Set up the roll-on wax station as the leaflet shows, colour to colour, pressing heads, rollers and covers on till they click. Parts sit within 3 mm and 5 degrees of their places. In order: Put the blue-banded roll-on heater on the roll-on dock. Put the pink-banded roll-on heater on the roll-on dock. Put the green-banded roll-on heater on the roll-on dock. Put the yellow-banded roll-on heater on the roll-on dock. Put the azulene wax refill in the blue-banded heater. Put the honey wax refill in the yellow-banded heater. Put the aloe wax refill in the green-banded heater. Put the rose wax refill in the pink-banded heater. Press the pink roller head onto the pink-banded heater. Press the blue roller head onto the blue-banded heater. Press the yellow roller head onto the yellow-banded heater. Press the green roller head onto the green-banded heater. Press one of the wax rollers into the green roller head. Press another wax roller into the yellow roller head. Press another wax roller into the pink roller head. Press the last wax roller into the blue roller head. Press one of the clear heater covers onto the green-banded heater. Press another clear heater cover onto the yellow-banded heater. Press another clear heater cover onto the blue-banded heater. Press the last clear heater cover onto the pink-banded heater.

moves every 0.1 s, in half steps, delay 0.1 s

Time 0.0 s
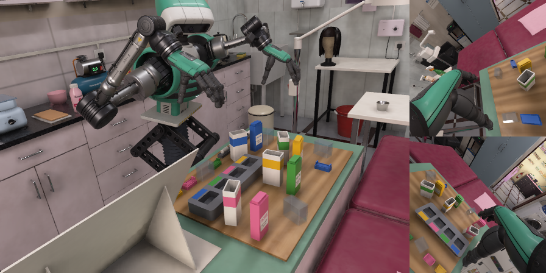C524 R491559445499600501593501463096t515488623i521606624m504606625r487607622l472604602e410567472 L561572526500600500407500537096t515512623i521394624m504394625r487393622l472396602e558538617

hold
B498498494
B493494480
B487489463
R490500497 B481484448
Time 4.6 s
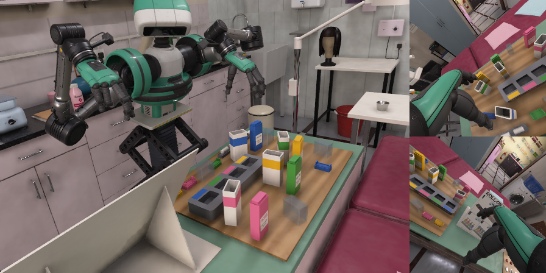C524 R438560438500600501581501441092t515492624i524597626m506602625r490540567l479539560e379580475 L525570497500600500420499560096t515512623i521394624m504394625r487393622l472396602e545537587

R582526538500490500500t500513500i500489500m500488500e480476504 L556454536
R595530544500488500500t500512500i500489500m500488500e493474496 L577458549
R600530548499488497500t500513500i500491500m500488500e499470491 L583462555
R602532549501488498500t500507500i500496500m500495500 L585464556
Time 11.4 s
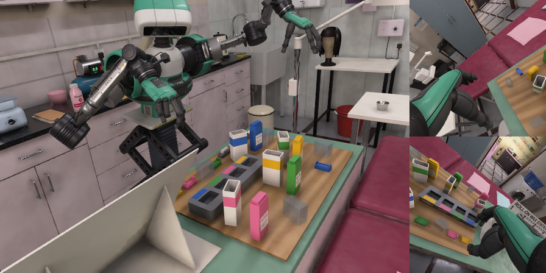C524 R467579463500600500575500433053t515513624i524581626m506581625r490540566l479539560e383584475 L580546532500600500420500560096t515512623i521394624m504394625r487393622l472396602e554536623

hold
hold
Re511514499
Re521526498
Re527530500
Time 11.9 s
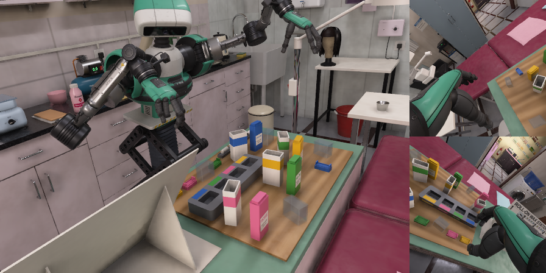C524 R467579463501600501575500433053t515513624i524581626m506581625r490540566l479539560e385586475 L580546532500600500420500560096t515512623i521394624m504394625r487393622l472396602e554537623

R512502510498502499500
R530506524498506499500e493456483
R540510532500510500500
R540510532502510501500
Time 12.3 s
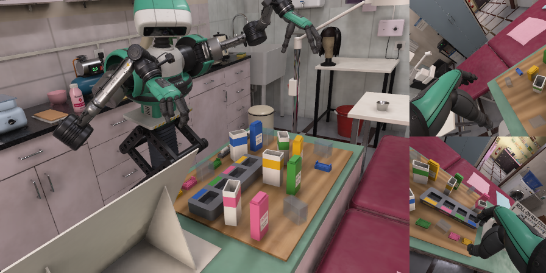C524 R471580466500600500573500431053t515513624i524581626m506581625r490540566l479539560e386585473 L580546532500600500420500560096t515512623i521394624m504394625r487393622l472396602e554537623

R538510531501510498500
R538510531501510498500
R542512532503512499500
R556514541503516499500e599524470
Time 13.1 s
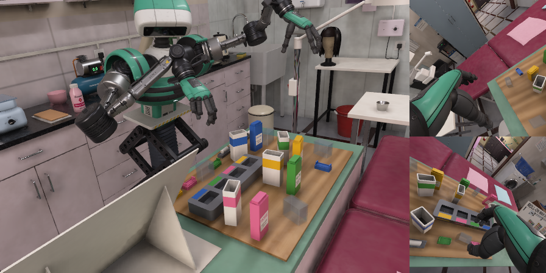C524 R494586484500600501557500417053t515513624i524581626m506581625r490540566l479539560e411575463 L580546532500600500420500560096t515512623i521394624m504394625r487393622l472396602e554536623

R579522563500520500500e608434498
R580524561501520498500e606436510
R574528557501520498500e600450521
R564538549500516500500e585464524
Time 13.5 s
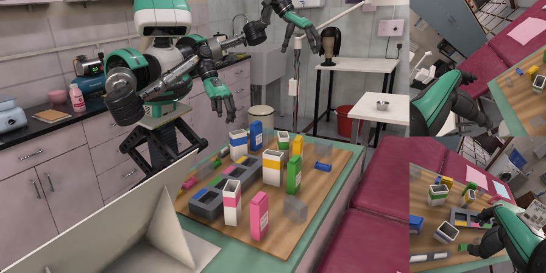C524 R511591497500600500544499410053t515513624i524581626m506581625r490540566l479539560e435563463 L580546532500600500420500560096t515512623i521394624m504394625r487393622l472396602e554536623

R547544538500512500500e560472521
R525546520503508499500e528480511
R508536507e506486502
R500520500e498492499
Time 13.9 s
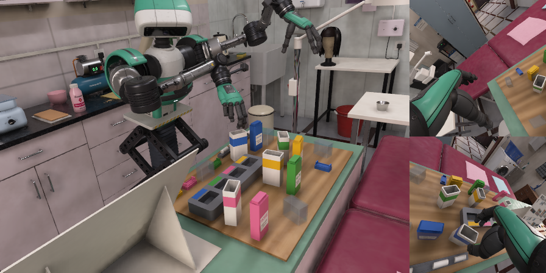C524 R519600503500600500536500407053t515513624i524581626m506581625r490540566l479539560e449556467 L580546532500600499420500560096t515512623i521394624m504394625r487393622l472396602e554537623

hold
hold
hold
R501508496
R505518491499498502500e498494499
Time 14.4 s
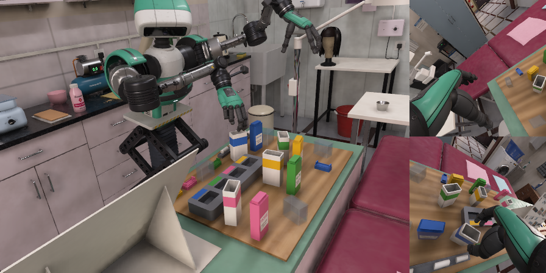C524 R519601503500600500536500407053t515513624i524581626m506581625r490540566l479539560e449556467 L580546532500600499420500560096t515512623i521394624m504394625r487393622l472396602e554537623

R504524493e500490500
R503522499e500492500
R499524502e500502500
R500522500t500503500i500497500m500497500e503506503
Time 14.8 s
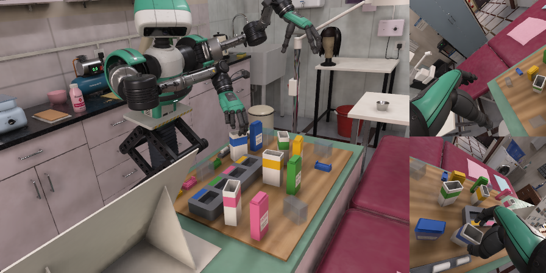C524 R520606502500600500537500407053t515513624i524581626m506581625r490540566l479539560e448555467 L580546532500600500420500560096t515512623i521394624m504394625r487393622l472396602e554537623

R500516500t500505500i500495500m500495500
R500506500m500495500
Rt500501500i500499500m500499500
Rt500506499i500496499m500497499l500500499
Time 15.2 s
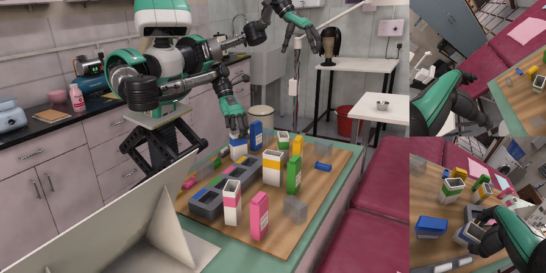C524 R520609502500600500537500407044t515517624i524576626m506576625r490540566l479539560e448556467 L580546532500600500420500560096t515512623i521394624m504394625r487393622l472396602e554537623

Rt500501500i500497500m500498500l501500500
R500500500t500506500i500492500m500492500l501500500
Rt500510500i500490500m500490500l500500501
Rt500506499i500497499m500498499l499500500
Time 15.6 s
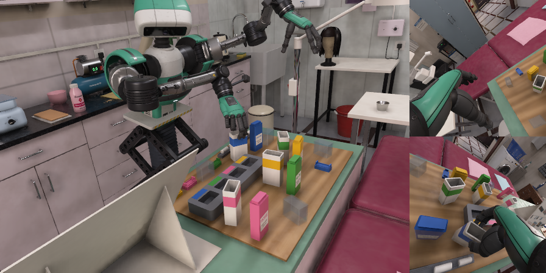C524 R520609502500600500537500407035t515521624i524571626m506571625r490540566l479539559e448556467 L580546532500600500420500560096t515512623i521394624m504394625r487393622l472396602e554537623

Rt500499500i500499500m500499500
Rt500507499i499496499m500496499r500500499l500500499
Rt501515497i499490498m500491498r500500497l501500497
Rt502521494i499489497m500490496
Rr500500497
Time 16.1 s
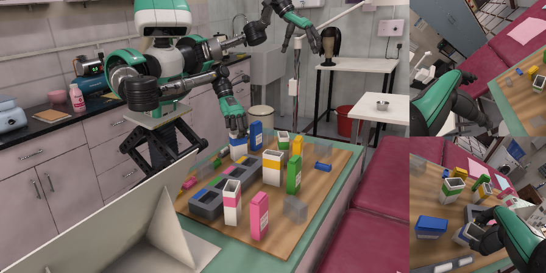C524 R520609502500600500537500407029t515524624i524568625m506568625r490540564l479539558e448556467 L580546532500600500420500560096t515512623i521394624m504394625r487393622l472396602e554537623

Rt502521494i498489497m500489496r500500497l501501498
Rl501501498
Rr500500497l501501498
Rm499490497r500500497l500500498
hold
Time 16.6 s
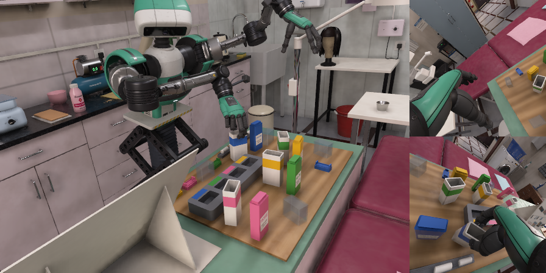C524 R520609502500600500537500407029t515524624i523568625m506568625r491540560l479540554e448556467 L580546532500600500420500560096t515512623i521394624m504394625r487393622l472396602e554537623

Rr500501497l500500498
hold
R498498499
Rr499501499l500501499
hold
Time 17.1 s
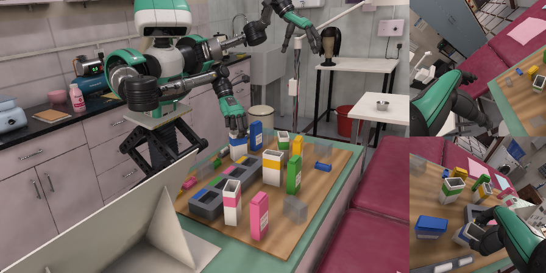C524 R520609502500600500537500407029t515524624i523568625m506568625r491541557l479540552e448556467 L580546532500600500420500560096t515512623i521394624m504394625r487393622l472396602e554537623

R499498502
Rr500502499l500501499
R499484502
R498458499e498464499
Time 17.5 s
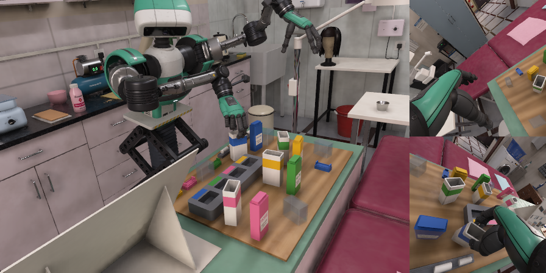C524 R520608502500600500537500407029t515524624i523568625m506568625r490543556l478542551e448556467 L580546532500600500420500560096t515512623i521394624m504394625r487393622l472396602e554537623

R493438483500496500500e479446493
R484430457500490500500e445452481
R473442431500484500500
R465466411500478500500
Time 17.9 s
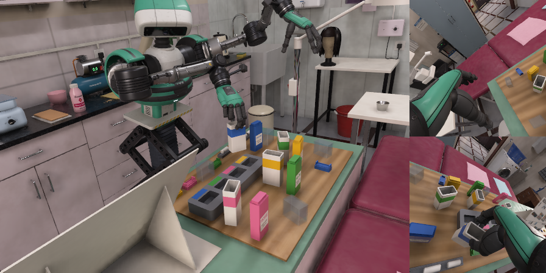C524 R517596494500600500543500410029t515524624i523568625m506568625r490543556l478542551e439547463 L580546532500600499420500560096t515512623i521394624m504394625r487393622l472396602e554537623

R462486402500476500500
R461496398500478500500
R461498398500478500500
R461498398500478500500
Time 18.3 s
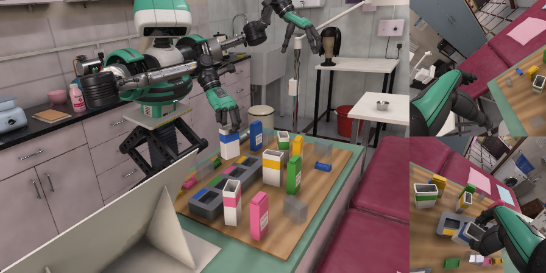C524 R509594473499600500557501418029t515524624i523568625m506568625r490543556l478542551e415550460 L580546532500600500420500560096t515512623i521394624m504394625r487393622l472396602e554537623

R460498399500478500500
R460500399500478500500
R461500398500478500500
R461498398498476499500
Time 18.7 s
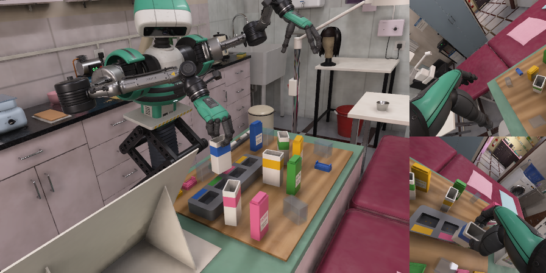C524 R501594452499600501570501429029t515524624i523568625m506568625r490543556l478542551e398553462 L580546532500600499420500560096t515512623i521394624m504394625r487393622l472396602e554537623

R462500402498478499500
R466500410498480499500
R473506426500484500500
R480516452500488500500t501521494
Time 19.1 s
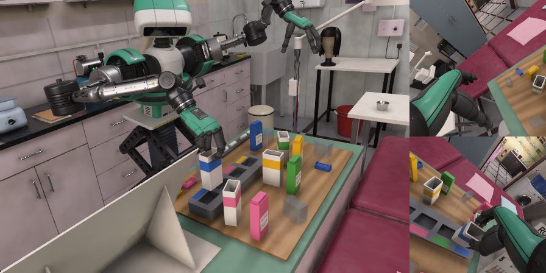C524 R494595433499600501580501440029t515524624i523568625m506568625r490543556l478542551e391554464 L580546532500600499420500560096t515512623i521394624m504394625r487393622l472396602e554537623

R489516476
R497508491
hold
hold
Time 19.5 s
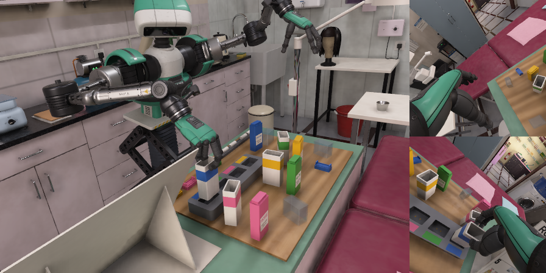C524 R493597429499600501581501442029t515524624i523568625m506568625r490543556l478542551e391554465 L580546532500600500420500560096t515512623i521394624m504394625r487393622l472396602e554537623

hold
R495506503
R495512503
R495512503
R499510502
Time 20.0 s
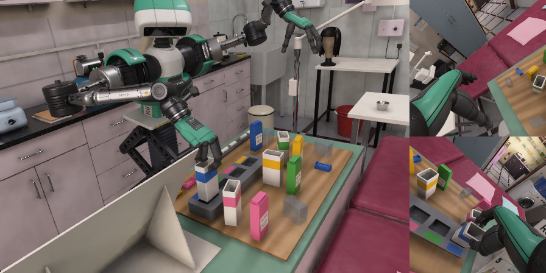C524 R492599430499600501581501442029t515524624i523568625m506568625r490543556l478542551e390555465 L580546532500600500420500560096t515512623i521394624m504394625r487393622l472396602e554537623

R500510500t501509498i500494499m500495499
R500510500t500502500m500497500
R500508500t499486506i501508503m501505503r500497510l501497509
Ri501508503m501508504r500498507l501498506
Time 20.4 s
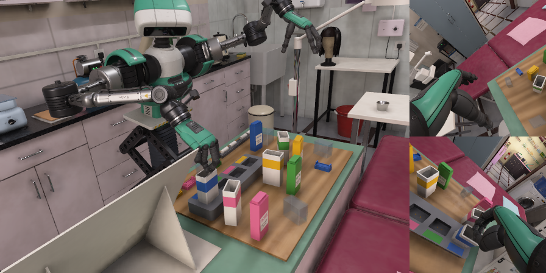C524 R492601430499600501581501442000t516545619i522556623m506556622r490543556l478542551e390555465 L580546532500600500420500560096t515512623i521394624m504394625r487393622l472396602e554537623

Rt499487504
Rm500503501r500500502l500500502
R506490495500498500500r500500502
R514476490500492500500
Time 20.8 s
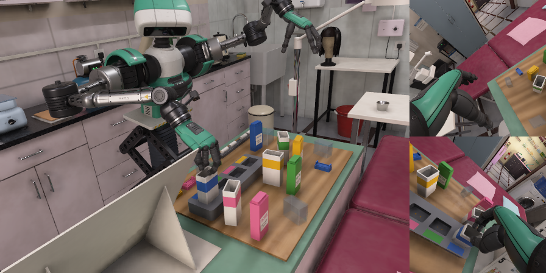C524 R492601430499600501581501442018t515530624i523564625m506564625r490541563l479539558e390555465 L580546532500600499420500560096t515512623i521394624m504394625r487393622l472396602e554537623

R529474475500484500500t500494501i500505500m500505500r500500502l500500501
R546486462498474499500t500489501i500511500m500511500l500500501
R556498455498470499500t500484500i500516500m500516500r500499501
R555506452498470499500
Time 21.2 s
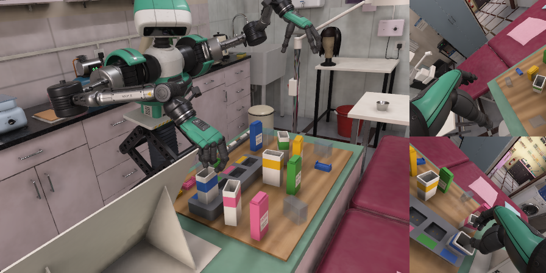C524 R498598425499600500587501451028t515525625i523568626m506568625r490541565l479539559e396555463 L580546532500600499420500560096t515512623i521394624m504394625r487393622l472396602e554537623

R544514461499476497500
R529520475499484497500
R512518489
R503508497500498500500
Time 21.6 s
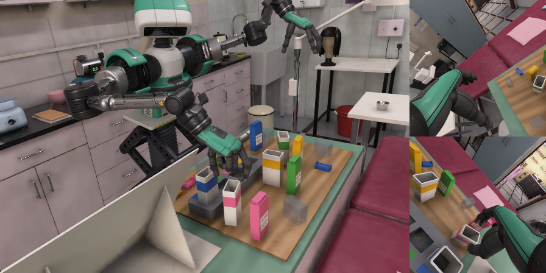C524 R508601417500600500595500468052t515513624i523580626m506581625r490540566l479539559e409557460 L580546532500600500420500560096t515512623i521394624m504394625r487393622l472396602e554537623

hold
hold
R500500500
R500508500498498499500
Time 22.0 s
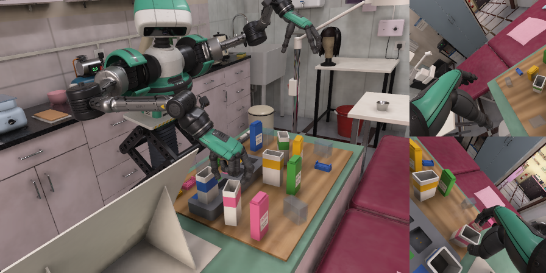C524 R508602417500600500595500468052t515513624i523580626m506581625r490540566l479539559e409557460 L580546532500600500420500560096t515512623i521394624m504394625r487393622l472396602e554537623

R500516500
R500522500
R500524500
R500524500
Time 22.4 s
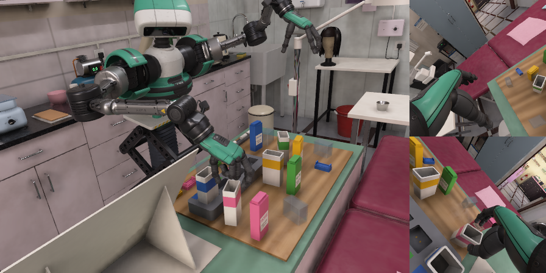C524 R508606417500600500595500469052t515513624i523580626m506581625r490540566l479539559e409558460 L580546532500600500420500560096t515512623i521394624m504394625r487393622l472396602e554537623

R500522500t500504500i500497500m500497500
R499516502t500506500i500495500m500495500
R500508500m500495500
Ri500499500m500498500
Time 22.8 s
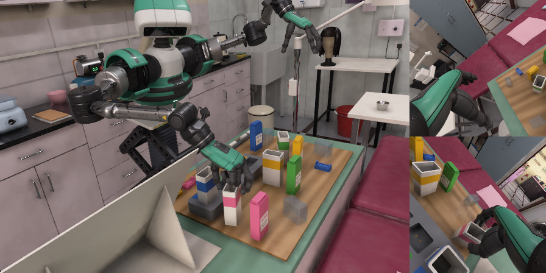C524 R508609417500600500595500469045t515517624i523577626m506577625r490540566l479539559e409559460 L580546532500600500420500560096t515512623i521394624m504394625r487393622l472396602e554537623

Rt500509499i500496499m500496499r500500498l500500498
Rt500501500i500498500m500498500r499500500l501500500
Rt500506499i500495499m500496499r500500499l500500499
Rt500501500i500497500m500496500r500500501l500500501
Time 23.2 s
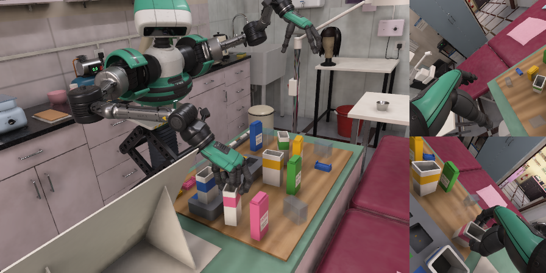C524 R508610416500600500595500469036t515522624i523574625m506574625r490540565l479539559e409559460 L580546532500600500420500560096t515512623i521394624m504394625r487393622l472396602e554537623

Rt500502500i500492500m500495500l500500501
Rt500498501i500497501
Ri500501500m500501500
Rt501509498i500499499m500498499r500500499l500500499
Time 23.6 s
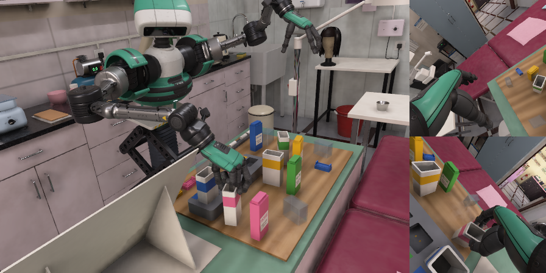C524 R508609417500600500595500469032t515522624i523569626m506569625r490540566l479539560e409559460 L580546532500600500420500560096t515512623i521394624m504394625r487393622l472396602e554537623

Rt501517496i499494498m500494498r500500497l501500497
Rt502522494i499489498m500489497
Rt501519495r500500497
Rm499489497r500500497l501500498
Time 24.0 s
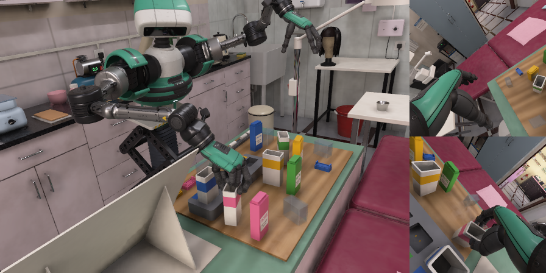C524 R508610416500600500595500469029t515525624i523569625m507569625r490540563l479539557e409559460 L580546532500600500420500560096t515512623i521394624m504394625r487393622l472396602e554537623

Rt501519495l501500498
Rr500500497l500500498
Rr500500497l500500498
R499484502
R499458502r500501498l500501498e496482501
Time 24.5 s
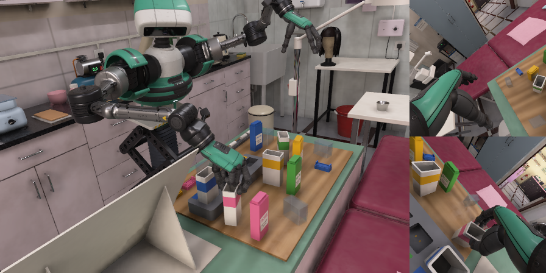C524 R508610417500600500595500469029t515525624i523569625m506569625r490540560l479539554e409559460 L580546532500600500420500560096t515512623i521394624m504394625r487393622l472396602e554537623

R502434520501504498500
R507430550500510500500
R513444579500516500500i499490497r499501499l500501499
R517466600500520500500
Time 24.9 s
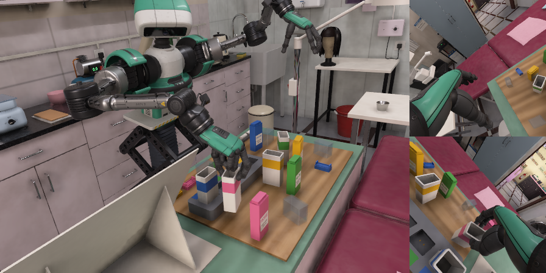C524 R509597423500600499593499464029t515525624i523569625m506569625r490541558l479540552e406555460 L580546532500600500420500560096t515512623i521394624m504394625r487393622l472396602e554537623

R516486608500522500500
R517498612500522500500r500501499l500501499
R518502608502520501500e515490498
R518502604502518501500
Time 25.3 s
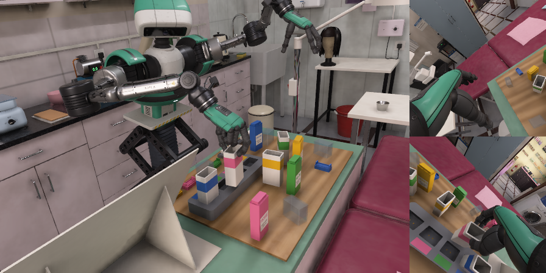C524 R512595446500600499587499450029t515525624i523568625m506568625r490541557l478542551e406554461 L580546532500600500420500560096t515512623i521394624m504394625r487393622l472396602e554537623

R513504584502516501500r500502499
R507518557501510503500
R506518529500506500500
R503510511500502500500
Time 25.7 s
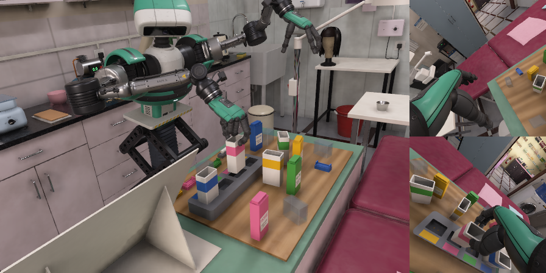C524 R515596460500600499582500442029t515525624i523568625m506568625r490543556l478542551e410553460 L580546532500600500420500560096t515512623i521394624m504394625r487393622l472396602e554536623

hold
R498498499
hold
R501500498
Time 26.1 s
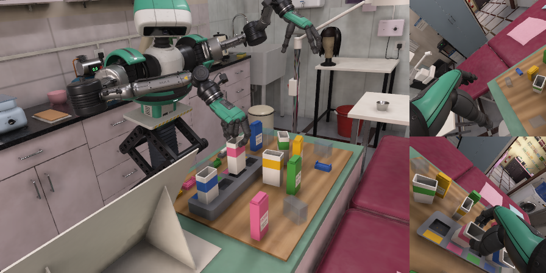C524 R515598461500600499581500442029t515525624i523568625m506568625r490543556l478542551e410554460 L580546532500600500420500560096t515512623i521394624m504394625r487393622l472396602e554536623

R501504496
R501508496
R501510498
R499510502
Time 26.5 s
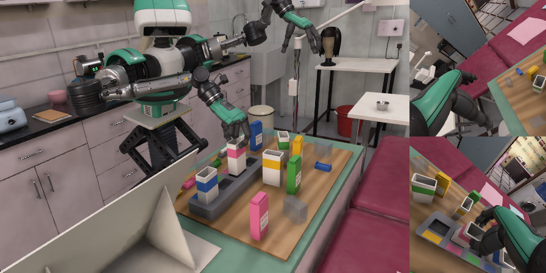C524 R515599461500600499581500442029t515525624i523568625m506568625r490543556l478542551e410554460 L580546532500600500420500560096t515512623i521394624m504394625r487393622l472396602e554536623

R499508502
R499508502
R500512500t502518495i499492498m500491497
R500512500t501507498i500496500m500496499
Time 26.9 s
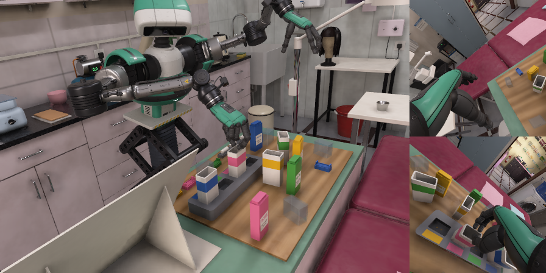C524 R515601461500600499581500442002t516542619i522560623m506559622r490543556l478542551e410555460 L580546532500600500420500560096t515512623i521394624m504394625r487393622l472396602e554536623

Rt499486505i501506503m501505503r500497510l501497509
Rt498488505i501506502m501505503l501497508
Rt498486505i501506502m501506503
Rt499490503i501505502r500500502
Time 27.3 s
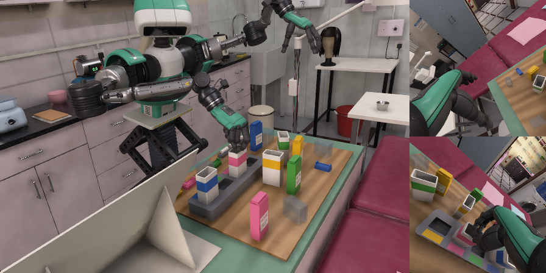C524 R515602461500600499581499442008t516537622i523560624m506561624r490540564l479539558e410555460 L580546532500600499420500560096t515512623i521394624m504394625r487393622l472396602e554536623

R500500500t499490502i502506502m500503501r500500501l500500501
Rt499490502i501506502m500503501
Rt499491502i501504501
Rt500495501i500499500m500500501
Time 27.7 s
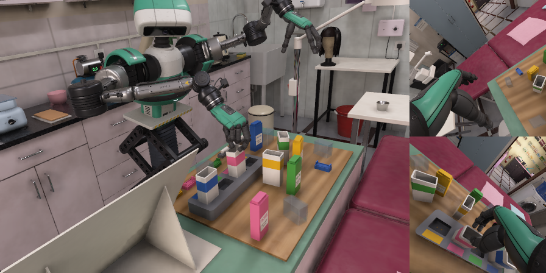C524 R515602461500600499581499442020t515529624i524565626m507564625r490540566l479539559e410555460 L580546532500600500420500560096t515512623i521394624m504394625r487393622l472396602e554536623

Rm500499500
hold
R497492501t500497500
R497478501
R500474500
